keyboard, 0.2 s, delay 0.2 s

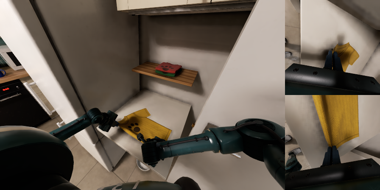R 84 539 243, 27 87 42, 46 -50 73, 3. L -173 538 408, 28 86 42, 46 -51 73, 4. Base. Head 22 36. Camera 1444, 0 59 81, 100 0 0

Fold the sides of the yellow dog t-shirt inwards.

R> a4 f5 s6 x3 L> a4 f5 s6 z2
